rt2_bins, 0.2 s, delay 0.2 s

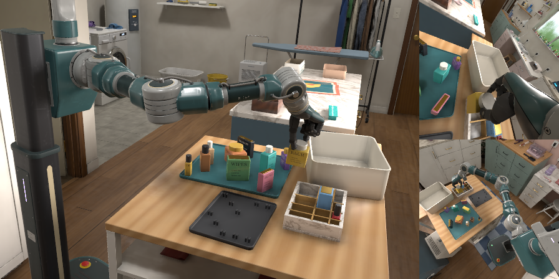R 309 -729 192, 3 1 -100, 98 -22 3, 23, tips 15 19 124, 16 70 125, 6 45 63, -10 43 56, -22 42 51. Base. Camera -724 -1141 618, 76 54 -37, 59 -80 4

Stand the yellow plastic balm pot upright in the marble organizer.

0 114 115 118 128 129 126 234 128 128 128 128 128 128 128 128 128 128 128 128 128 128 128 128 128 128
